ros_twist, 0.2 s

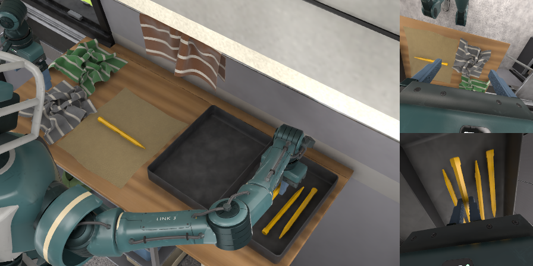R 523 -447 62, 0 0 -100, -2 -100 0, 13. L 316 230 244, 0 0 -100, 0 100 0, 110. Base. Camera -255 -763 1290, 51 38 -78, 60 -80 0

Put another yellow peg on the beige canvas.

right_twist: {linear: {x: -0.013, y: 0.043, z: 0.088}, angular: {x: 0.00, y: -0.01, z: 0.25}}
right_gripper: {position: 0.009}
left_twist: {linear: {x: 0.000, y: 0.000, z: 0.000}, angular: {x: 0.00, y: 0.00, z: 0.00}}
left_gripper: {position: 0.110}
cmd_vel: {linear: {x: 0.000, y: 0.000}, angular: {z: 0.00}}
